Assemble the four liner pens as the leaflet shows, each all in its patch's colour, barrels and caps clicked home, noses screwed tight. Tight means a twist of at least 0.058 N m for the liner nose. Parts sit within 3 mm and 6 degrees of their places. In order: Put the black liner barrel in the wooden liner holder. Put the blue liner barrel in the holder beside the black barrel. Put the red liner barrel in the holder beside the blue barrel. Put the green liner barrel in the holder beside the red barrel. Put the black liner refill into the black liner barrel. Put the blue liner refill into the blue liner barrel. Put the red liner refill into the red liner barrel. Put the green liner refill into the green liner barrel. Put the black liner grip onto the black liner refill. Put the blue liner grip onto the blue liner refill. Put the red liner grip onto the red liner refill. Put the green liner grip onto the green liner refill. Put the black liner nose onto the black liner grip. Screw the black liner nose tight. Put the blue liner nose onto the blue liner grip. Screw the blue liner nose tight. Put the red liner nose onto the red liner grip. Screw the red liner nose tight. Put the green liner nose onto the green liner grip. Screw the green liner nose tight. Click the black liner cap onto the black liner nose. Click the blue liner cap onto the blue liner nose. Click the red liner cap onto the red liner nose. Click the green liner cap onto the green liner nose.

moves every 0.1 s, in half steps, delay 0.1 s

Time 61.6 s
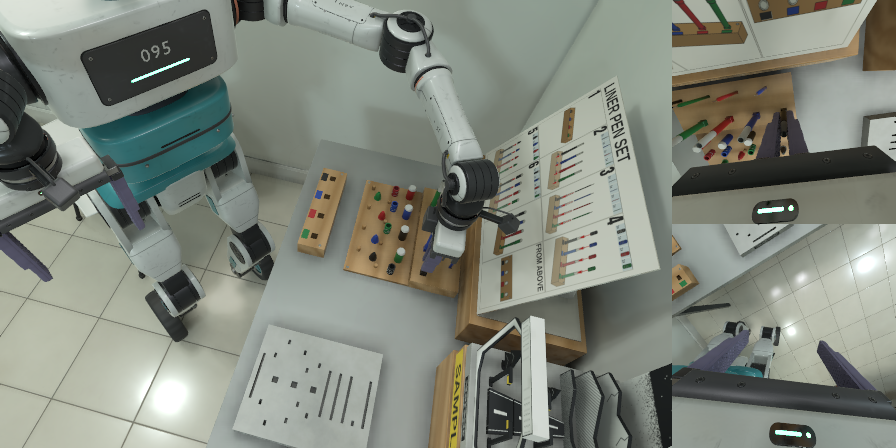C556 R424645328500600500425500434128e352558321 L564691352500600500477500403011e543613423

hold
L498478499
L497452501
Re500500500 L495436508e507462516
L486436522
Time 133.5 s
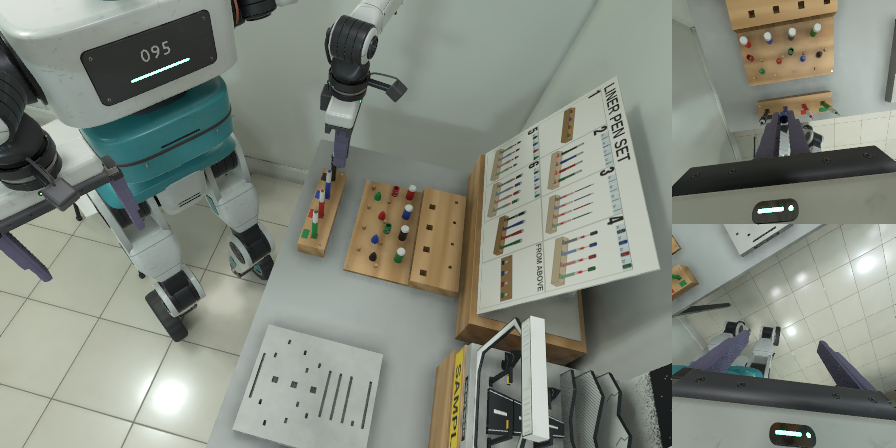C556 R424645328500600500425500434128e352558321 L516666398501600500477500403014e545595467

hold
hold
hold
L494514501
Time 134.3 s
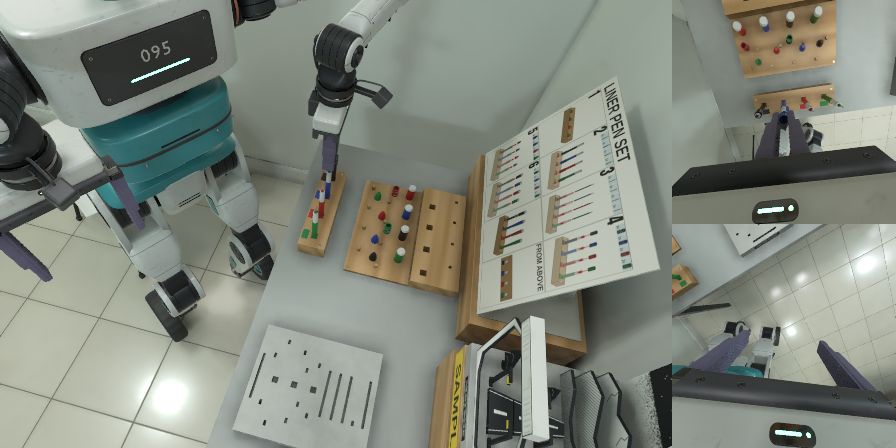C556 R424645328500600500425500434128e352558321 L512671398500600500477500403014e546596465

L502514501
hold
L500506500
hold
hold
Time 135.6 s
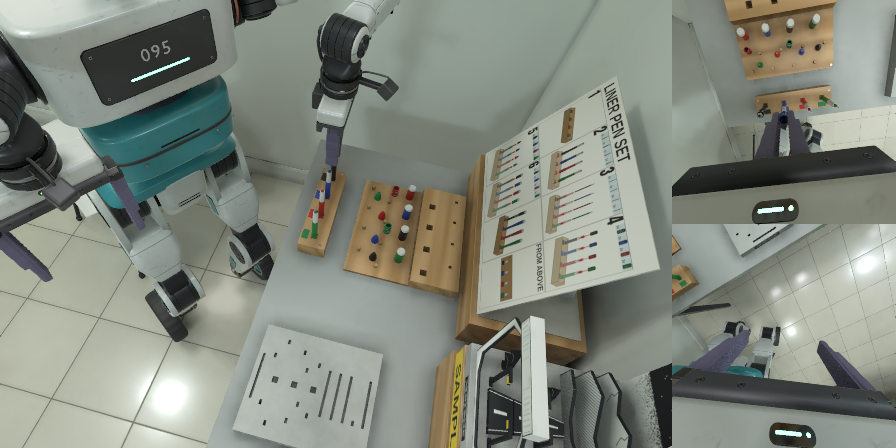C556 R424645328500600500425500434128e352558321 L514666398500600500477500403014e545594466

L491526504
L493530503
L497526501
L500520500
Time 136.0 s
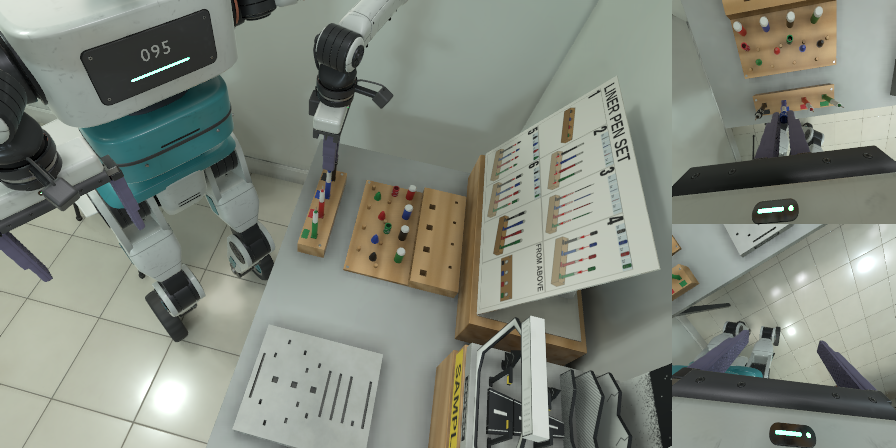C556 R424645328500600500425500434128e352558321 L512671399500600500477500403014e546596465

L500514500
hold
L500502500
hold
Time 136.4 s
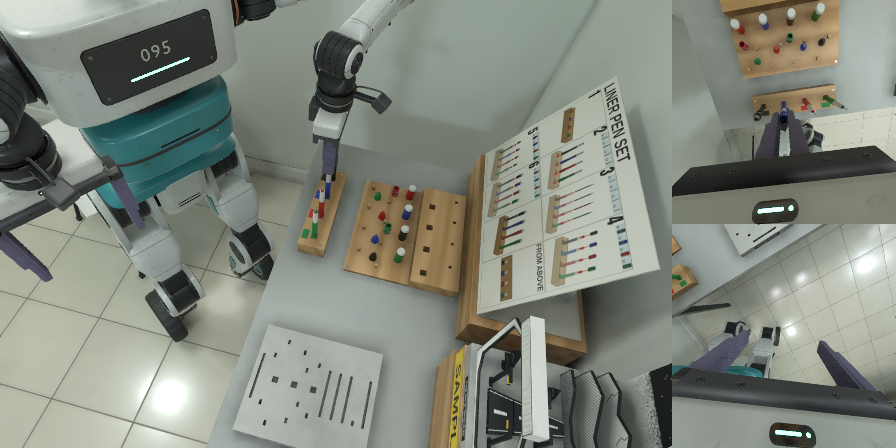C556 R424645328500600500425500434128e352558321 L512673399500600500477500403014e546597465

hold
L500510500
L500522500
L500528500
L500526500
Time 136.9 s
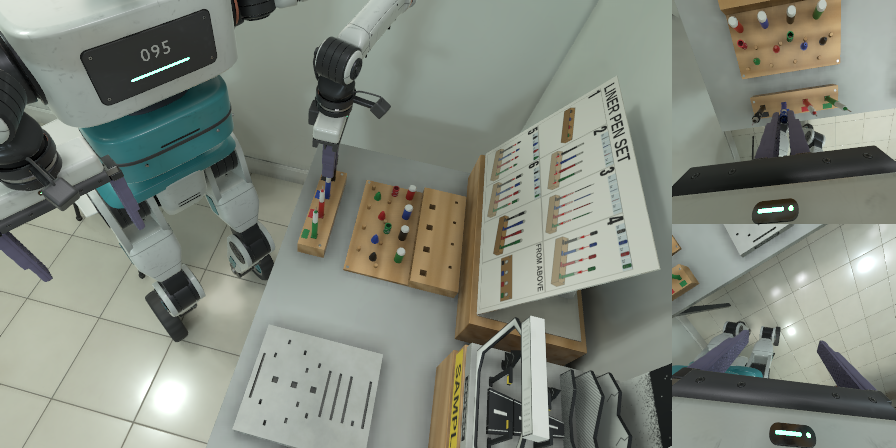C556 R424645328500600500425500434128e352558321 L512677399500600500477500403014e546598465

L500520500
L500514500
L500508500
L500502500
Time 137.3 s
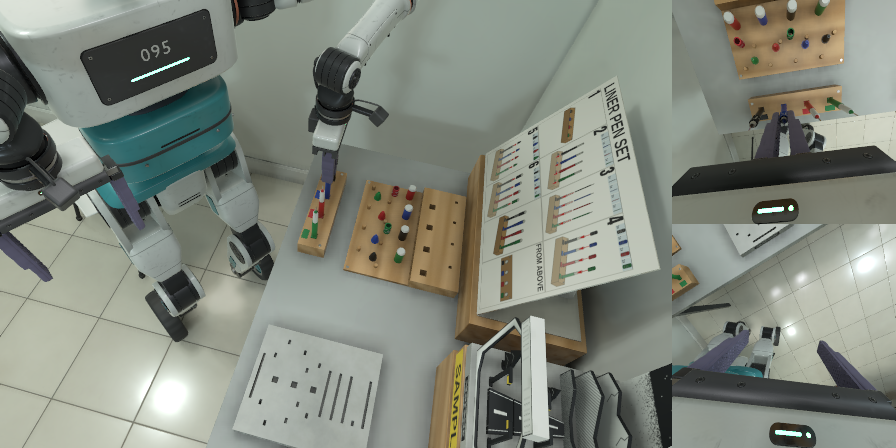C556 R424645328500600500425500434128e352558321 L512681399500600500477500403014e547600464

hold
hold
L500500500500500500510
hold
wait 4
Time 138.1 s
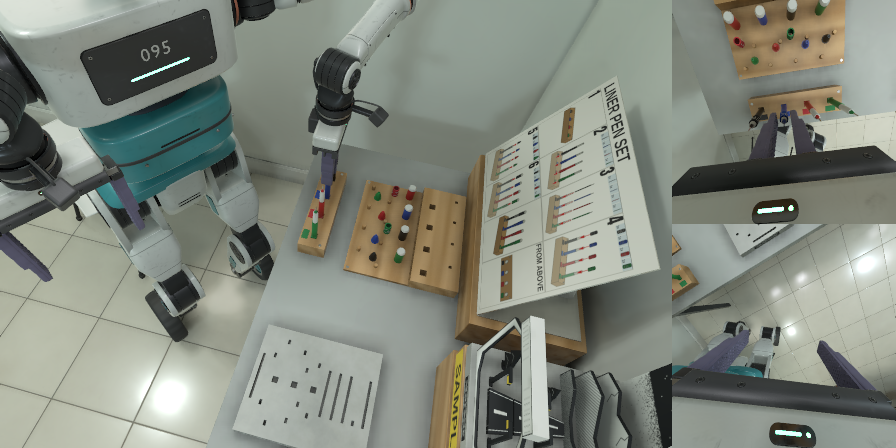C556 R424645328500600500425500434128e352558321 L512681399500600500477500403024e547600464

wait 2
L519500496
L540500492
L564502493e496500521
L581508499e494502525
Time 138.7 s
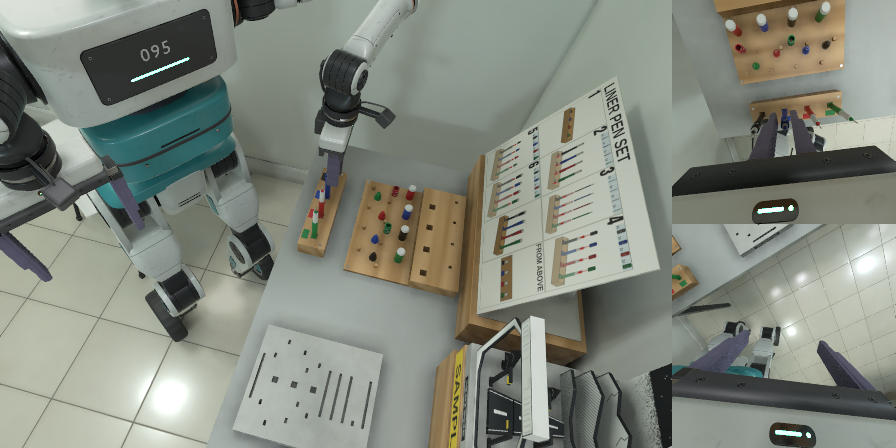C556 R424645328500600500425500434128e352558321 L517681398500600500477500403024e546601466

L586518514
L583528526
L581532532
L580532534
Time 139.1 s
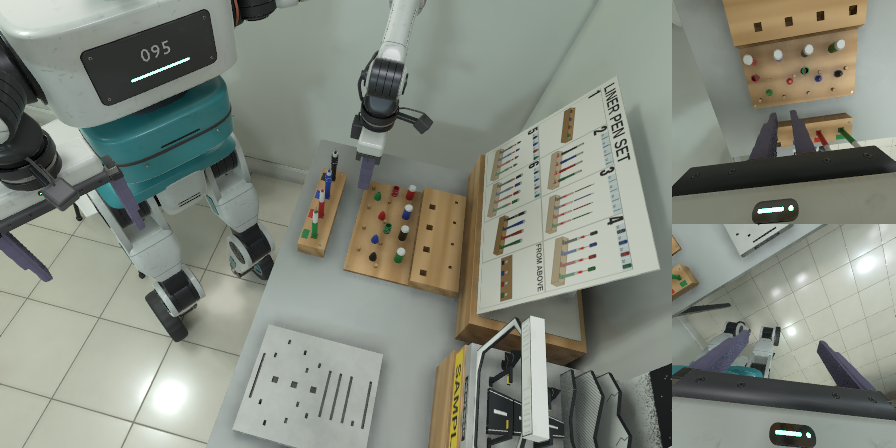C556 R425645328500600500425500434128e352558321 L535684400500600500477500403024e545603473

L577534532
L567538528
L543540518
L517536506
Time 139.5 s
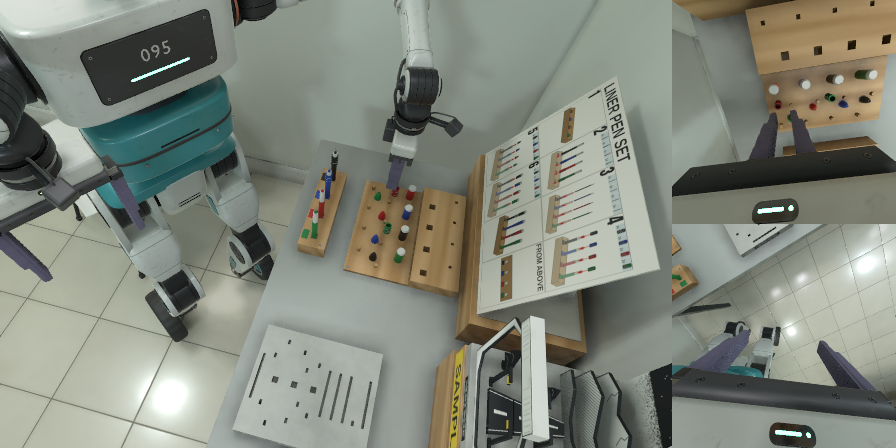C556 R425645328500600500425500434128e352558321 L552692407500600500477500403024e543606479

L504522500
hold
hold
hold
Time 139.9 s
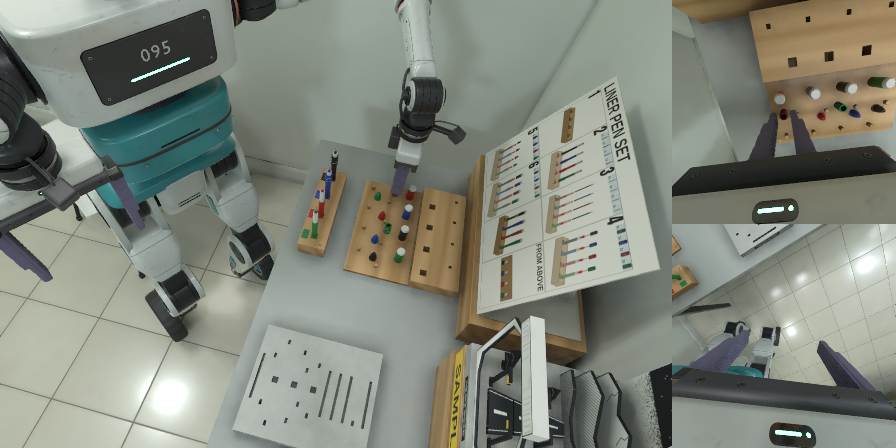C556 R424645328500600500425500434128e352558321 L554698408500600500477500403024e543608479

L500508500
L502518501
L501520503
L500516500
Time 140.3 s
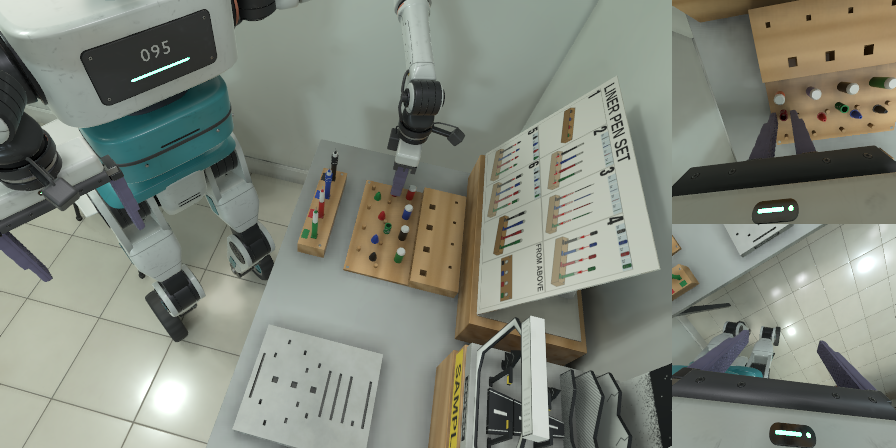C556 R424645328500600500425500434128e352558321 L554700408500600500477500403024e543608479

L498510499
hold
hold
L500500500500500500476
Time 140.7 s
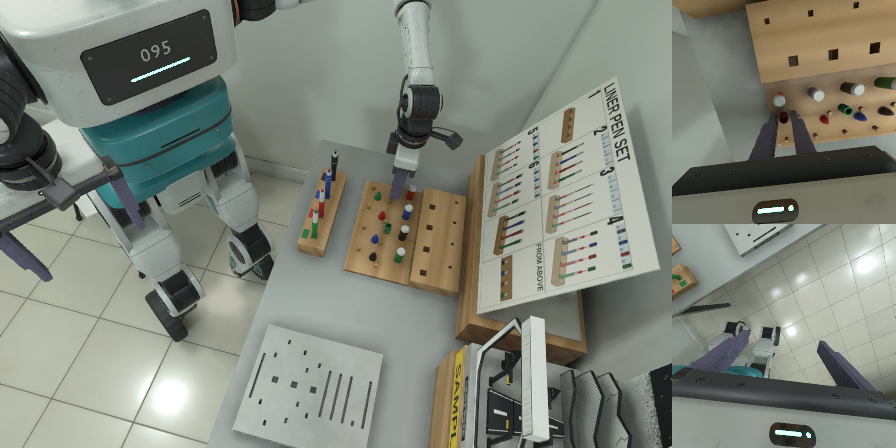C556 R424645328500600500425500434128e352558321 L554702408500600500477500403024e544609478

hold
hold
hold
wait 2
L500476500e497488505
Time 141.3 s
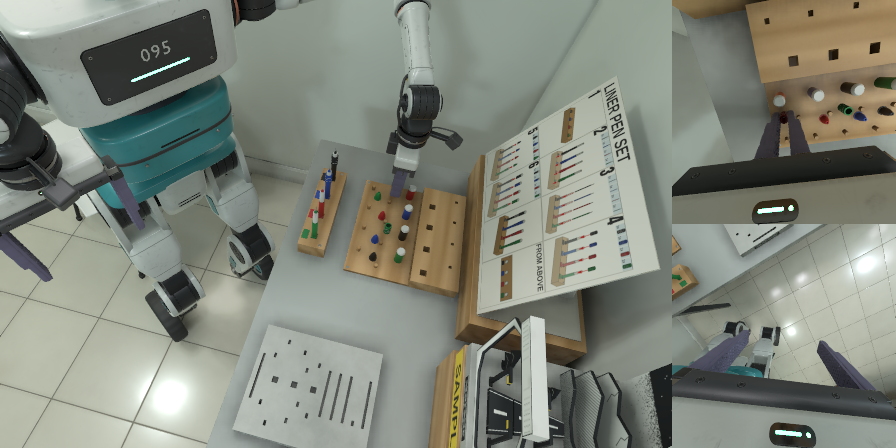C556 R424645328500600500425500434128e352558321 L554702408500600500477500403014e544609478

L498452499e495482511
L486438492
L471434482
L451438465
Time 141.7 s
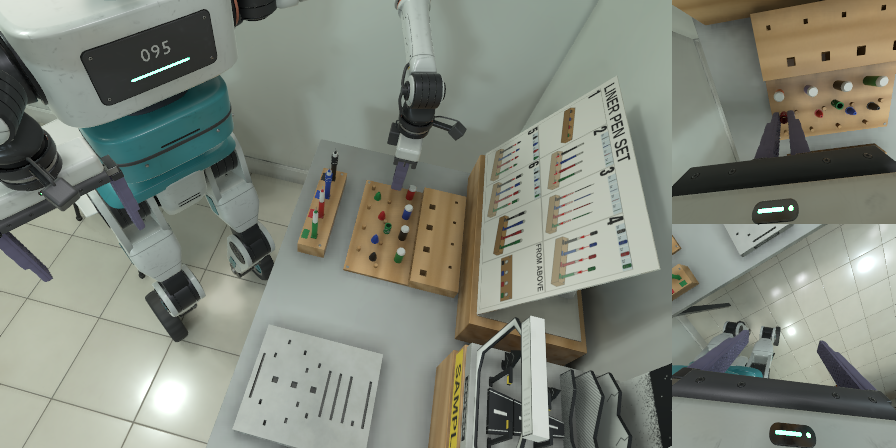C556 R424645328500600500425500434128e352558321 L553693407500600499477500403014e543606480

L434446451
L425448446
L422448447e512468444
L424448448e509464437
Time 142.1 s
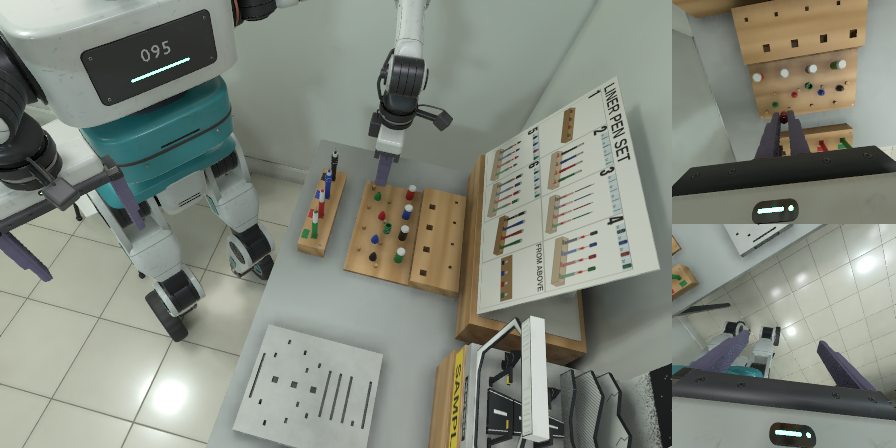C556 R424645328500600500425500434128e352558321 L539680398501600500477500403014e545602472

L425450451e505464435
L423454454
L423460461
L432476481
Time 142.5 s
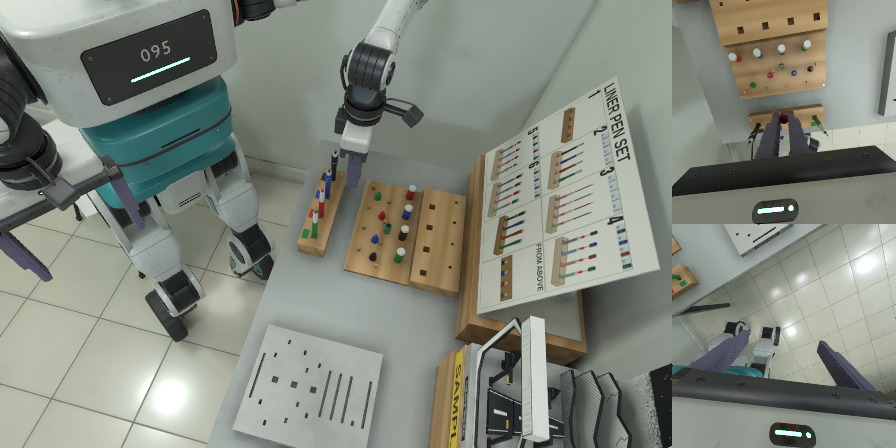C556 R425645328500600500425500434128e352558321 L522669387501600500477500403014e546594457

L447492498
L473500502
hold
hold
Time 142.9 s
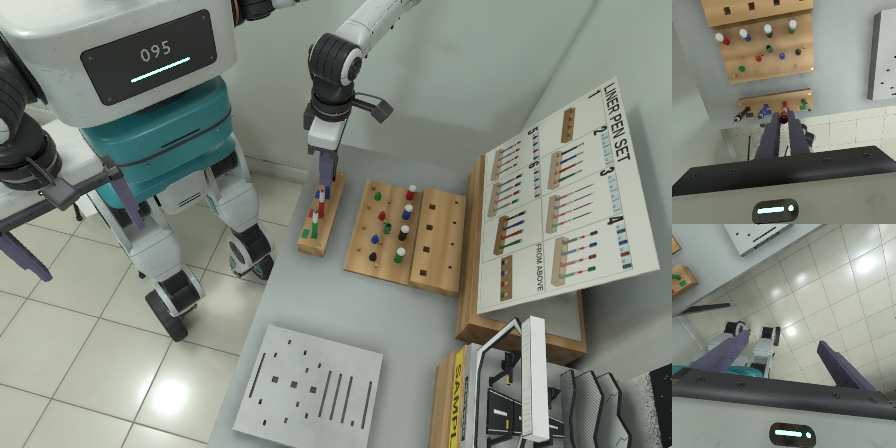C556 R424645328500600500425500434128e352558321 L511666385501600500477500403014e546591450

L500500500
L499502502
L494514501
L490524501
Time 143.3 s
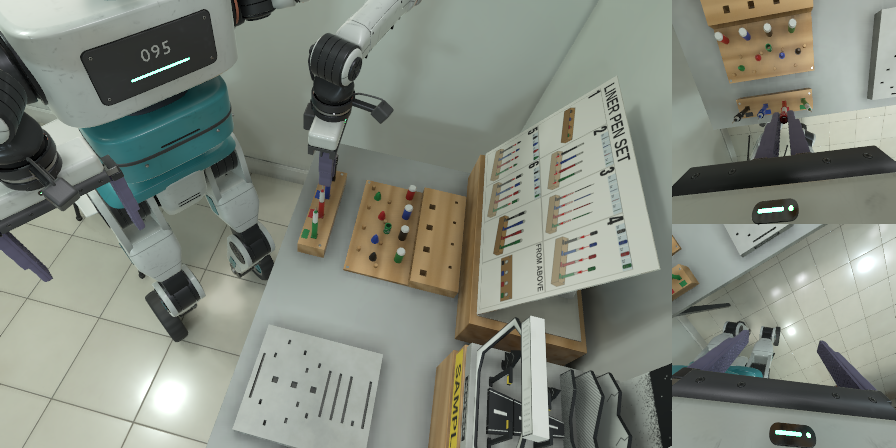C556 R424645328500600500425500434128e352558321 L511666385500600500477500403014e546591451

L492528502
L496526502
L500520500
L501514498e499500497
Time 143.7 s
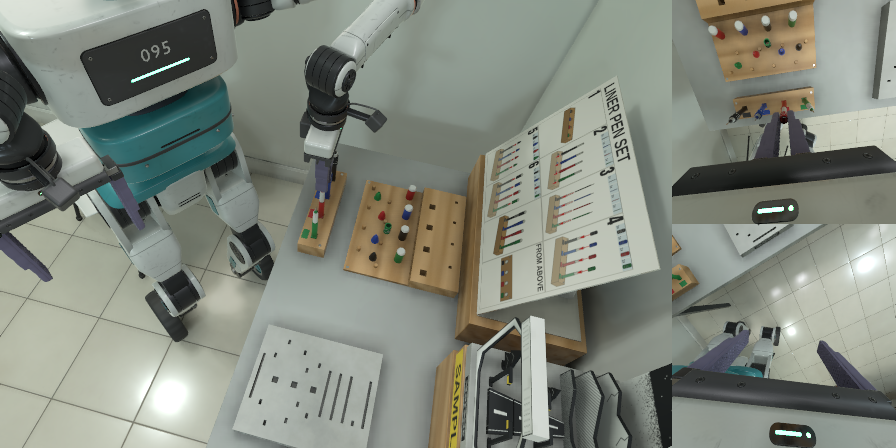C556 R424645328500600500425500434128e352558321 L509671385500600500477500403014e547593449

hold
hold
hold
hold
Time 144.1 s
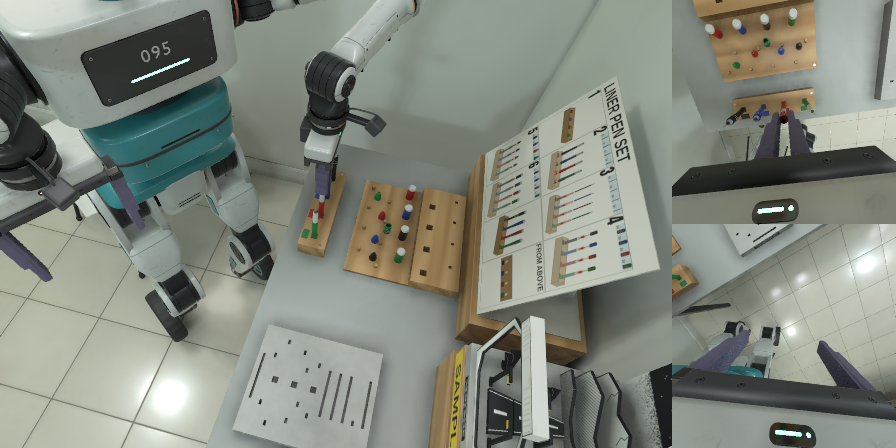C556 R424645328500600500425500434128e352559321 L509673385500600500477500403014e546593449

L500512500
L500524500
L500528500
L502526501
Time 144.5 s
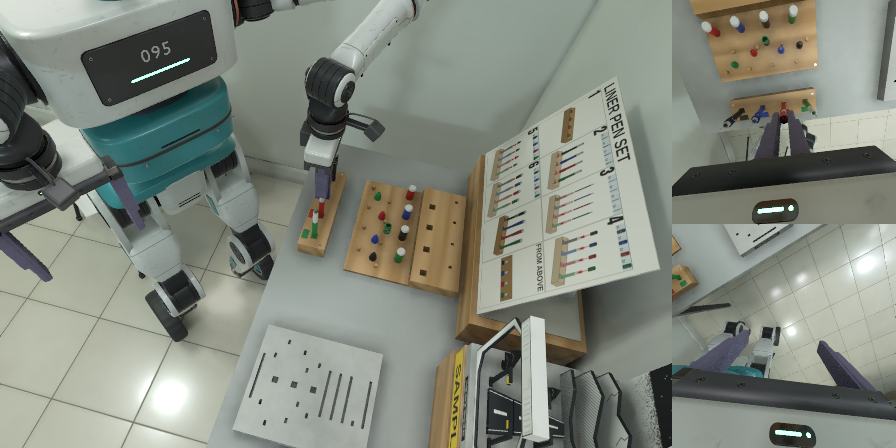C556 R425645328500600500425500434128e352559321 L509677385500600500477500403014e547595448

L500520500
L500514500
hold
L500502500
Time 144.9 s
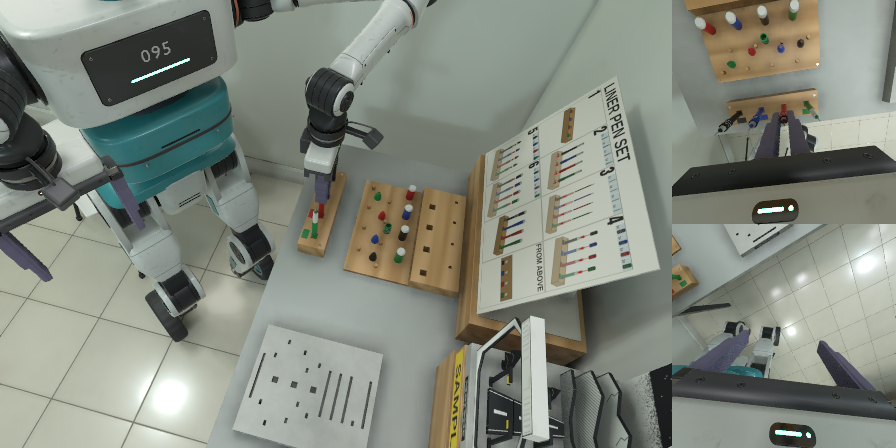C556 R424645328500600500425500434128e352559321 L509681385500600500477500403014e547597448

hold
hold
L500500500500500500510
hold
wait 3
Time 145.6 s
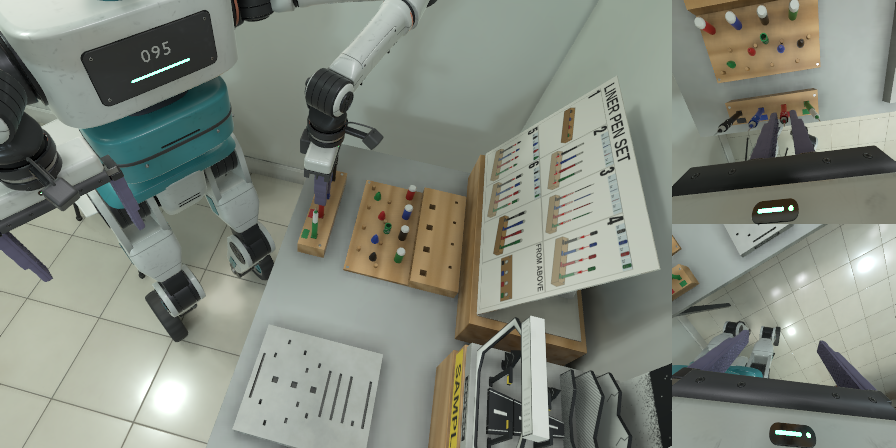C556 R424645328500600500425500434128e352559321 L509681385500600500477500403024e547597448

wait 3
L524500496
L549500490
L571506488
L588516487e502508520
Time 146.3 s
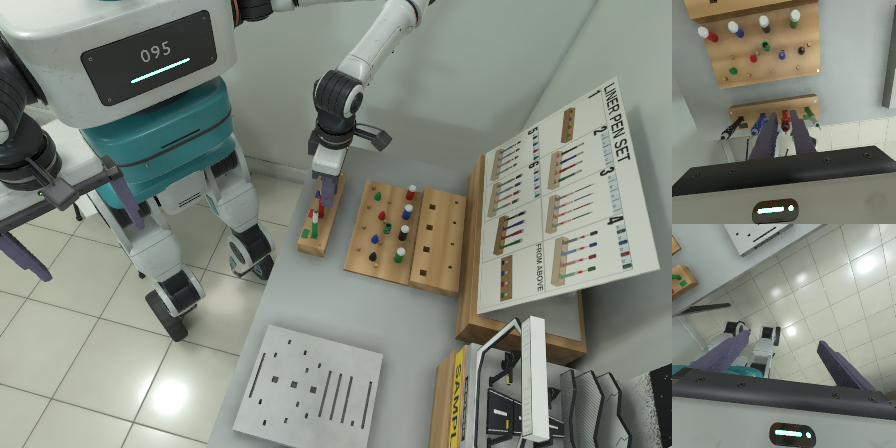C556 R424645328500600500425500434128e352559321 L515681384500600500477500403024e547597450

L596528490e502514515
L596538494e502518508
L592544496
L583544495
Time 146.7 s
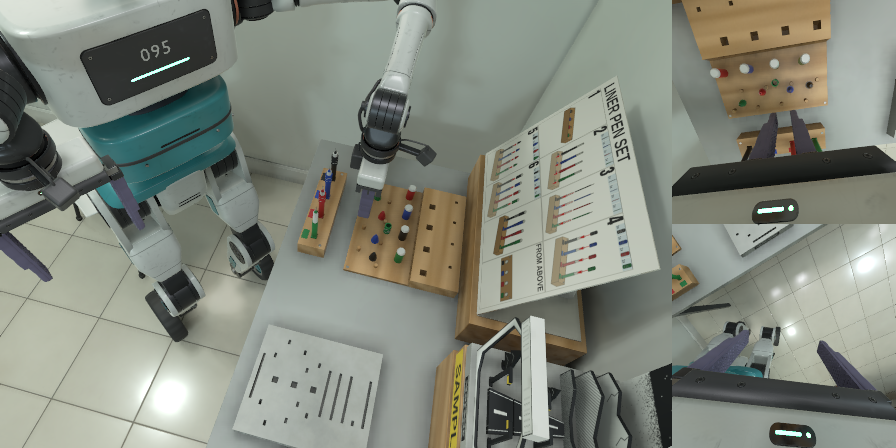C556 R425645328500600500425500434128e352558321 L535687381500600500477500403024e548601453

L554546496
L523542498
L506526499
hold
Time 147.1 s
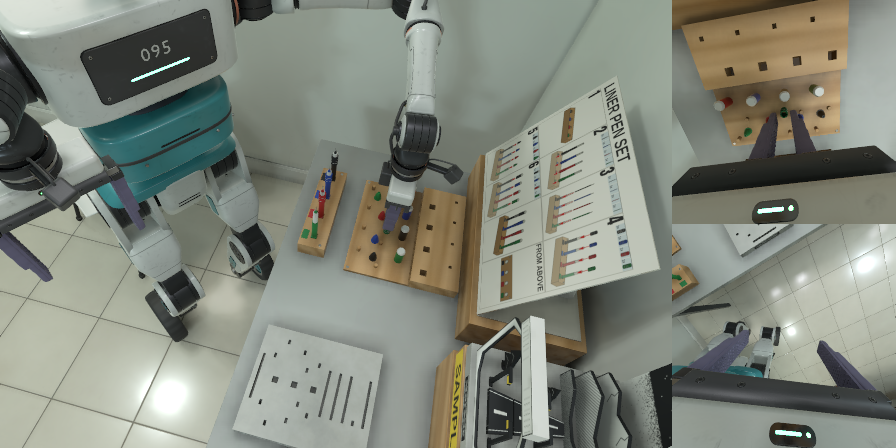C556 R425645328500600500425500434128e352558321 L547696381500600500477500403024e548605452

hold
hold
L501508498
L500516500
